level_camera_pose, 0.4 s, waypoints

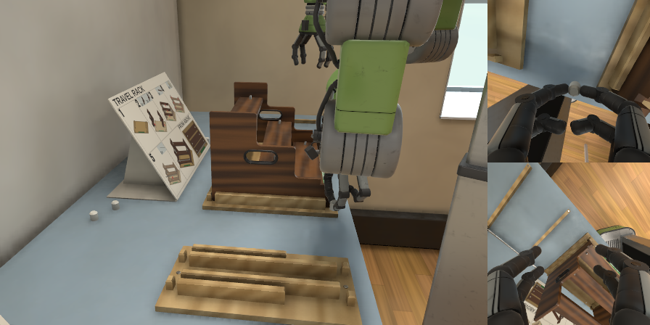R 229 162 1292, 0 100 0, 65 0 -76, 82, tips 18 -49 146, 18 49 147, -18 49 147, -18 -49 147. L 219 394 717, 1 99 -13, -13 13 98, 13, tips 18 22 136, 18 -7 142, -18 -11 109, -18 11 108. Base. Camera 458, 0 38 93, 100 0 0
R557541573500600500565500424082t500500500i500500500m500500500r500500500 L555599429501599487487513598013t500500500i500500500m500500500r500500500 B500500500

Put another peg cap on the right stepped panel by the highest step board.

Rt500499500r500499500 L543571452490599506528497596000t500497499i500505498m500499500
